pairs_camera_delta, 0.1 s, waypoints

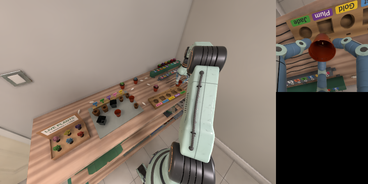R 365 -93 812, 0 70 72, -96 -20 19, 45, tips 0 -31 146, 26 15 146, -26 15 146. Base. Head -33 46. Camera 1535, 0 -69 -72

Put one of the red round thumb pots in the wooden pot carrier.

position x=+40 y=-3 z=+25 rotation rx=+0.5 ry=-0.2 rz=-0.4 grip=-14 thumb thumb_x=+0 thumb_y=+5 thumb_z=-1 index index_x=-6 index_y=-4 index_z=-2 middle middle_x=+6 middle_y=-4 middle_z=-2 | base forward=+0 left=+0 turn_left=+0.0 | head pan=+0.8 tilt=+0.0
